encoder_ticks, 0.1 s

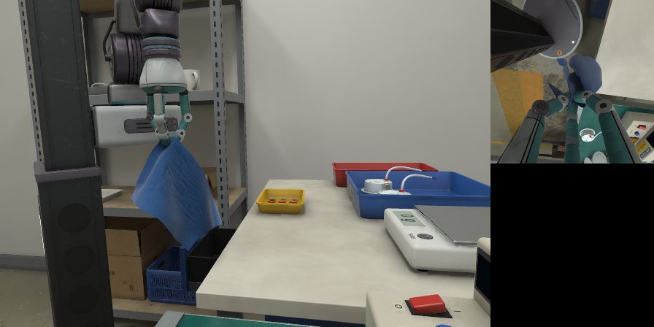R joints 95 19 142 19 -29, 38 -231 955, 0 0 -100, 40 -91 0, 0, tips 0 -5 123, 7 4 123, -5 3 122. Torso joints 666. Camera -153 -757 987, 54 83 -14, 83 -55 -3
3131,2266,3662,2265,1719,0,0,-5,123,7,4,123,-5,3,122,666

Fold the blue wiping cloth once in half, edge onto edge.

3136,2260,3669,2264,1895,45,0,24,98,-27,-15,86,28,-15,85,666
